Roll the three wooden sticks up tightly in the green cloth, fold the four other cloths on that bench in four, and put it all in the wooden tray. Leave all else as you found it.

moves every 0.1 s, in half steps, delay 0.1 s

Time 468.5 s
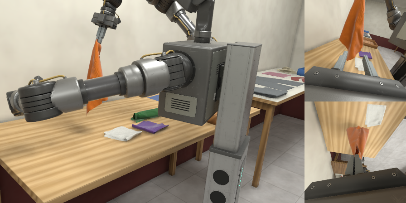C516 R444532582477593471593512465002e520477624 L423587538556507582582500443046e434559432

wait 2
R500500502502498500500
R499500504506496501500
R499498506510492502500
R499498506516488504500
R498498510519484505500
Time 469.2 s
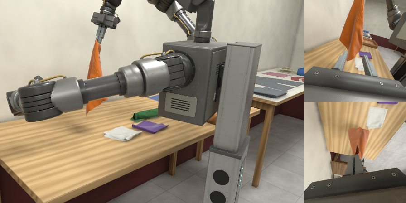C516 R443532583477594474594514469002e520476622 L423587538556507582582500443046e434559432

R495498511523482506500
R495498513525482506500
R495498513525482508500
R495498511523482508500e510478467
R497498514523480506500
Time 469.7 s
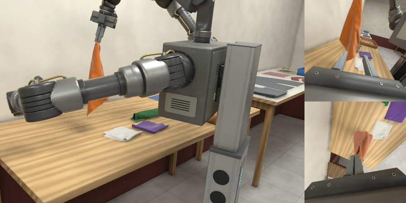C516 R442532586475596490596524488002e521472614 L423587538556507582582500443046e434559432

R497498514523480506500
R495498513525482506500
R495498511525482506500
R495498511525482506500
R497498512525482506500
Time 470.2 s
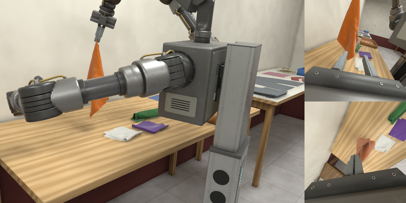C516 R441531589470595505595529510002e523467606 L423587538556507582582500443046e434559432

R497498512525484506500
R495498511525486506500
R495498511527486507500
R495500511527486507500
R498498510527488507500
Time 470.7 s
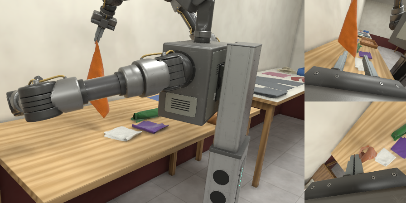C516 R439531592462590524590530531002e525464599 L423587538556507582582500443046e434559432

R498498510527490507500
R498498510529490507500
R496498509530490505500e495502480
R496498509530490505500
R496500509528490505500
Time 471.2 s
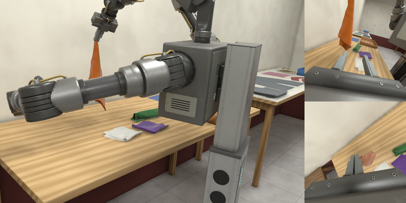C516 R439531594456580539586525545002e525463593 L423587538556507582582500443046e434559432

R497500512529490507500e496500483
R498498510529490507500e490506489
R498500510527490507500
R496500509528490505500
R496498509530490505500
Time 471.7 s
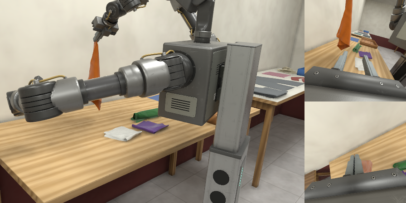C516 R437531597447565554579516559002e523464588 L423587538556507582582500443046e434559432

R496498509529490507500
R498498510529490507500
R498500510527490507500
R498498510524492504500
R498498508520494503500
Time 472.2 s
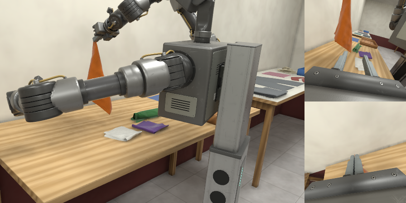C516 R437530599439549563574506567002e523465583 L423587538556507582582500443046e434559432

R499498504516494504500
R500500502512496503500
R500500502508498502500
hold
R501500502
